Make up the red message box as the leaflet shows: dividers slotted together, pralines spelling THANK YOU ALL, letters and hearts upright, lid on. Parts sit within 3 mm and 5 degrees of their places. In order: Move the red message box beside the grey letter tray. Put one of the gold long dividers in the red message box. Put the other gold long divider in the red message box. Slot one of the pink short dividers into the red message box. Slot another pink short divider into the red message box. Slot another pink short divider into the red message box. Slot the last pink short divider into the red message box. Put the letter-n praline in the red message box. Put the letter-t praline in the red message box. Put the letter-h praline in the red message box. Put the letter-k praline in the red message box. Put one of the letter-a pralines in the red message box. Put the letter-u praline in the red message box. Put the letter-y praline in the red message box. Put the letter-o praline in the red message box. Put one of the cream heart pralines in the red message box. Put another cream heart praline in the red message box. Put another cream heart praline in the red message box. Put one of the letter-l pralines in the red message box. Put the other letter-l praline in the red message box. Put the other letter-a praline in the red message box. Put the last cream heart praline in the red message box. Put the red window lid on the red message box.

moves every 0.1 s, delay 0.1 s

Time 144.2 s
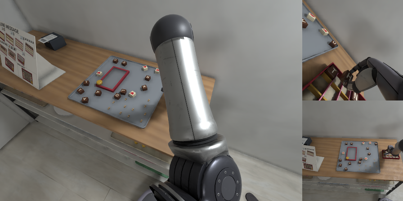C552 R545638377511596525539472588013t513521604i512558605m506537557r492535551e512536319 E454552

R497510498504499498500
R498516498
R499518499
R500515499
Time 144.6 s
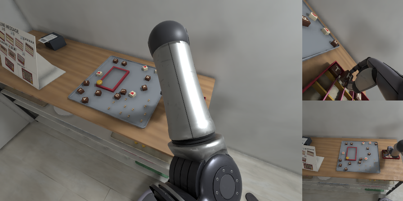C552 R544642377513595528538469587013t513521604i512558605m506537557r492535551e511540320 E454552

R500510499
hold
R499502498
hold
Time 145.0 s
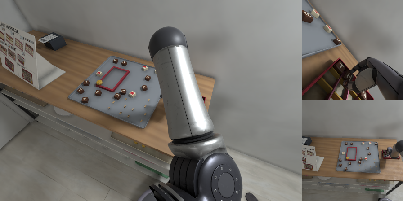C552 R544646377513595529538469587013t513521604i512558605m506537557r492535551e511544322 E454552

hold
R500500499t499504500i501494499m500500499
hold
hold
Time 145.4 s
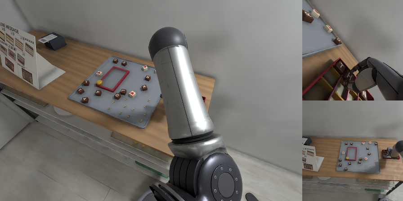C552 R544646377513595529538469587013t512522604i512559605m506537557r492535551e511544322 E454552

R500499499t500503499i501495499
Rt500501500i500498500
Rt500499500i500501500
R500498499t500498500i500502500
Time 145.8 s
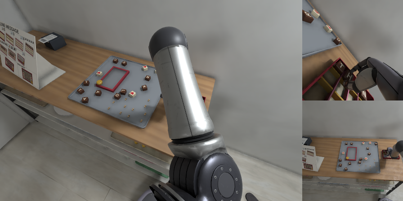C552 R544646377512595529538469587014t512521605i512560606m506537556r492535551e511544322 E454552

R500494499t500496500i500503500
R500488499t500495500i500504500
R500480499500501500500t500492500i500506500m500500503r500500502
R501475498500502500500m500500504r500499503
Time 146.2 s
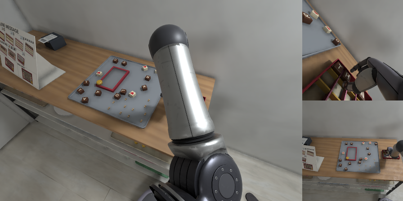C552 R544643376513595529538469587020t512517605i512563606m506537556r492535551e511542322 E454552

R504480495498506500500m500500505r500499504
R507489491497511501500
R513496486494520503500
R519499481492527505500
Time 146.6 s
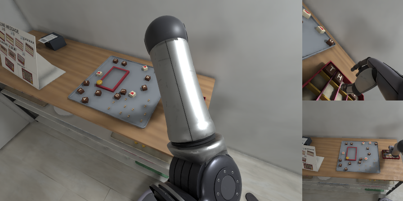C552 R547638374514596523550473583027t512512605i512567605m506536562r492534555e508536318 E454552

R523499477491532507500
R524499475492533509500
R522499477493532509500
R520499480495528508500
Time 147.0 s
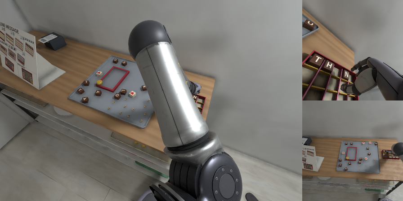C552 R555638366511599509577485562027t512512605i512567605m506537562r492534555e501538316 E454552

R515498484496522506500
R512499487497517505500
R508500491498512503500
R506501494499508502500
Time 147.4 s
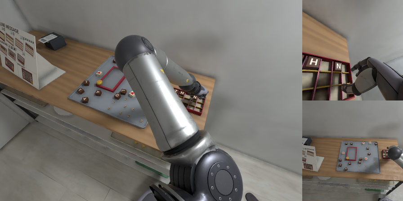C552 R560638360505600502592495539027t512512605i512567605m506537562r492534555e492545315 E454552

R503502496
R502501497500502501500
hold
hold
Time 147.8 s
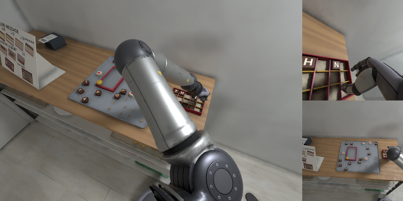C552 R561638359503600501594497534027t512512605i512567605m506537562r492534555e491548316 E454552

hold
B503501500
B510504500
B521507500
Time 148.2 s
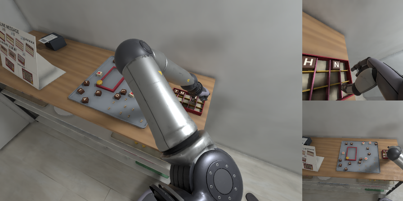C552 R561639359502600501594497534027t512512605i512567605m506537562r492534555e490547317 E454552

B532511501
R496500501 B542515501
B550518501
B556520501
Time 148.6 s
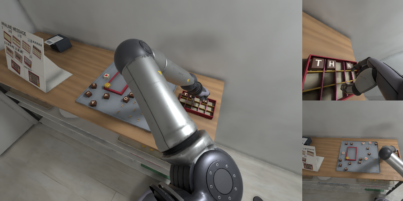C552 R561639359503600501594497534027t512512605i512567605m506537562r492534555e493547315 E454552

B559521501
B560521501
B560521501
B557520501
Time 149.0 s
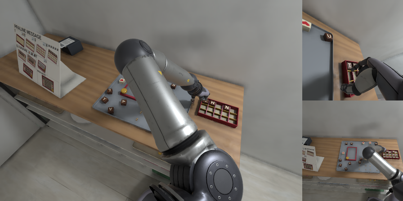C552 R561639359503600501594497534027t512512605i512567605m506537562r492534555e495547314 E454552

B552519501
B545516501
B537513501
B527509501
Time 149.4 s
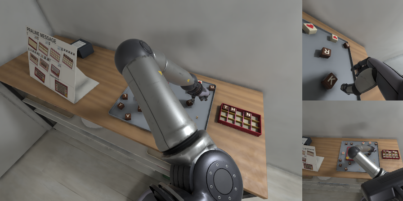C552 R562638359503600501594497534027t512512605i512567605m506537562r492534555e495547315 E454552

B516506501
hold
hold
hold
